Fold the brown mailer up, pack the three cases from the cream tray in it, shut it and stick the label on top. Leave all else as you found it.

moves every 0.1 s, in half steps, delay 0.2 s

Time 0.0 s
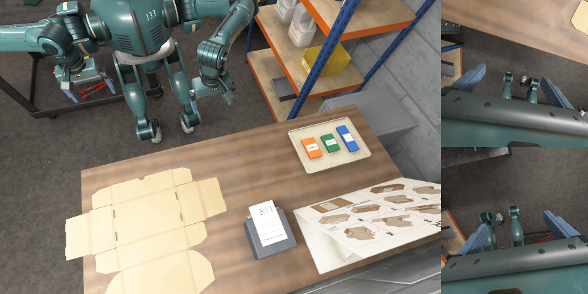C563 R397658375500600500406500466110e325614390 L497659366500600501405500467110e522615436

hold
R500496500 L500496500
R500488500e500488500 L500486500e500486500
R500474500e500472500 L500474500e500472500
R500462500e500462500 L500464500e500462500
R500454500e500458500 L500454500e500458500
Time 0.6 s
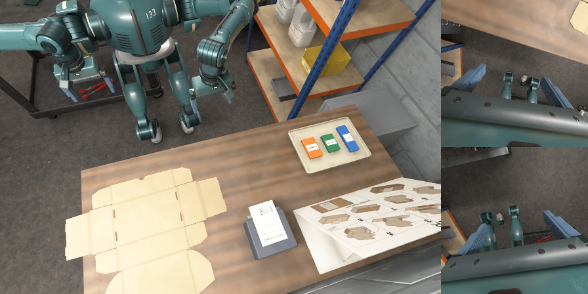C563 R397656375500600500406500466110e325613390 L497657366500600501406500467110e522614436

R500448500e503454501 L500448500e497454499
R500454500e500456500 L500452500e498456501
R500456500e500458500 L500456500e500458500
R500458500e500458500 L500458500e500458500
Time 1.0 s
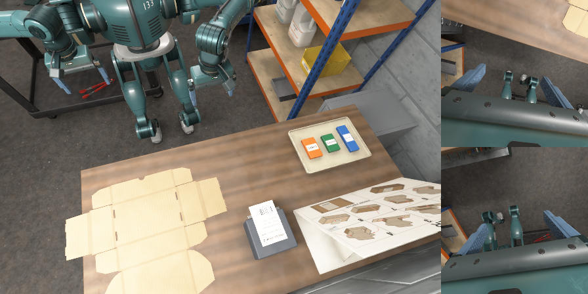C563 R397645375500600500406500466110e325602390 L496646366500600501405500467110e521602436

R500458500e500458500 L500458500e500460500
R500460500e500460500 L500460500e500460500
R500460500e500460500 L500460500e500460500
R500460500e500460500 L500460500e500460500
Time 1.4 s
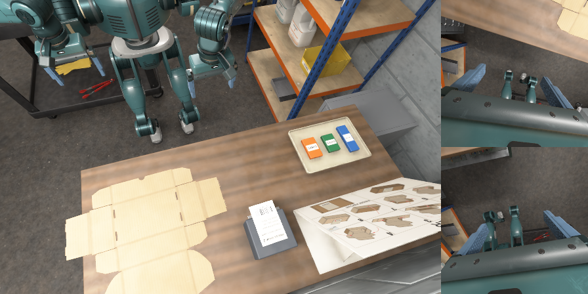C563 R397636375500600500406500467110e325595390 L497637366500600501406500467110e521595436

R500462500e500460500 L500462500e500460500
R500464500e500462500 L500464500e500462500
R500462500e500462500 L500462500e500462500
R500462500e500462500 L500462500e500462500
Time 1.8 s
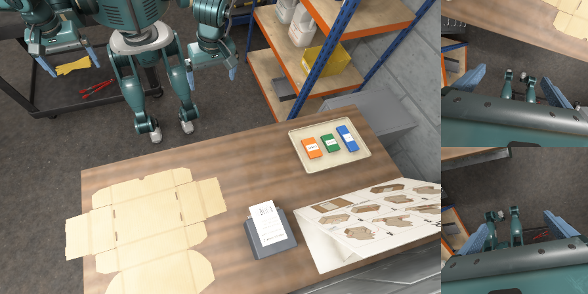C563 R397628375500600500406500466110e325586390 L497629366500600501406500467110e521587436

R500466500e499462498 L500466500e502462499
R500478500e497468499 L500476500e504468500
R500490500 Le503482501
hold
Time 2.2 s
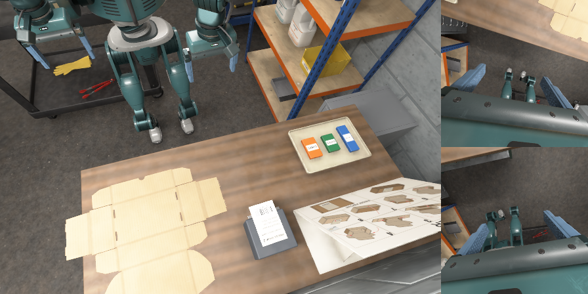C563 R397620375500600500406500466110e325578390 L496621366500600501405500467110e521578436

hold
hold
hold
L500498500
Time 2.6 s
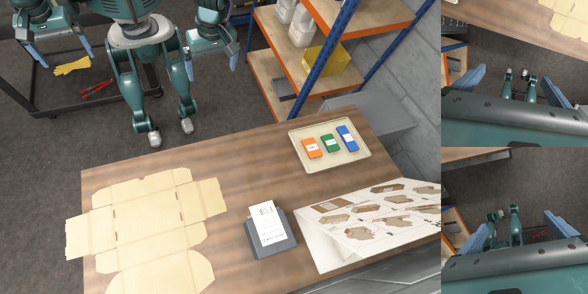C563 R397620375500600500406500466110e325576390 L497621366500600501406500467110e522576436

B504497499
B512490497
B521482495
B529476493
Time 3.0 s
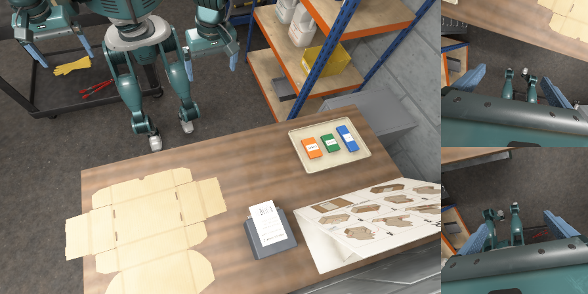C563 R397619374500600499406499467110e325576390 L496620365500600500405500467110e521576435

B535471492
B538468491
B538468491
B536470491
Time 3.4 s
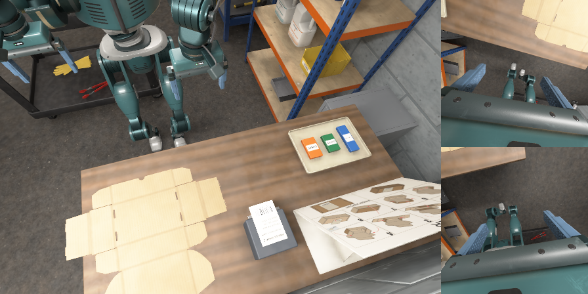C563 R388619358500600500405500469110e318576377 L487621347500600500405500470110e515576419

B531475493
B523481495
B514488496
hold
